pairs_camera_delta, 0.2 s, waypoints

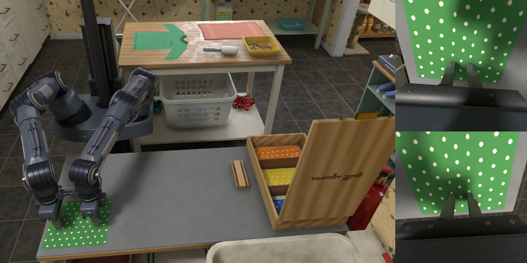R -462 302 1107, -2 78 62, 11 62 -78, 25. L -340 295 1119, -2 78 62, -11 -62 78, 24. Base. Camera 946, 2 -78 -62

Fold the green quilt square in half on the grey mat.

R: position x=+0 y=+2 z=+2 rotation rx=-0.2 ry=+0.1 rz=+0.0 grip=-6 | L: position x=+0 y=+3 z=+3 rotation rx=-0.5 ry=+0.1 rz=+0.3 grip=-4 | base forward=+0 left=+0 turn_left=+0.0
